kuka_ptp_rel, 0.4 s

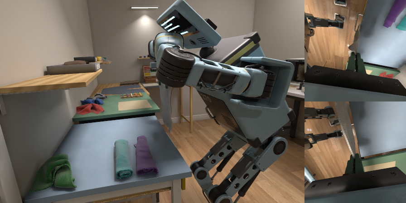R joints 154 55 -86 136 -57 96 -6, 326 -204 1002, 1 3 -100, 100 -1 1, 3. L joints 135 12 -69 116 107 -92 19, 328 -46 1012, 0 -24 -97, 100 -1 0, 4. Torso joints 310. Base. Camera 571 801 1162, -18 -95 -25, -98 20 -5

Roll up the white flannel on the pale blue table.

R: PTP_REL {A1 -5.01, A2 1.43, A3 2.47, A4 6.36, A5 -0.52, A6 -1.71, A7 4.81}
R: GRIP(0.0)
L: PTP_REL {A1 -2.41, A2 -0.60, A3 -1.71, A4 5.62, A5 -1.53, A6 2.88, A7 5.71}
L: GRIP(0.0)
